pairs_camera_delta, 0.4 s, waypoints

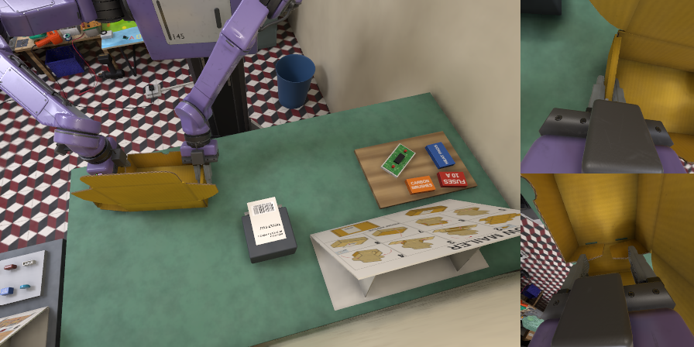R -379 9 786, 2 47 88, 10 88 -47, 74. L -160 26 831, 5 89 46, -100 6 0, 14. Camera 779, -2 -46 -89

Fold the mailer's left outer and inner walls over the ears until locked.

R: position x=+0 y=+5 z=+6 rotation rx=+0.5 ry=+0.0 rz=-0.1 | L: position x=+3 y=+10 z=+16 rotation rx=+0.3 ry=+0.2 rz=+0.0 grip=-3
